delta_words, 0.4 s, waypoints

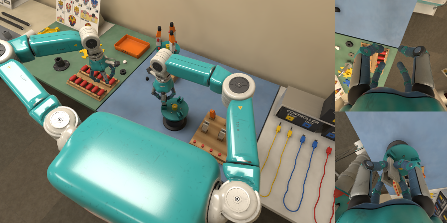R -32 743 591, -1 100 0, 100 1 -3, 21, tips 0 -18 122, 16 0 121, 0 17 122, -15 0 121. L -304 708 683, 0 100 0, 48 0 -88, 44, tips 0 29 123, 29 0 123, 0 -29 123, -29 0 123. Base. Camera 932, -2 82 57, 100 2 0

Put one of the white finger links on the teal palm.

R right 1 down 2 away 1 tipaway 1 tipright 1 close 15t500513493i480499488m500480488r517499490 L right 0 open 1t500500500i500500500m500500500r500500500 B500500500
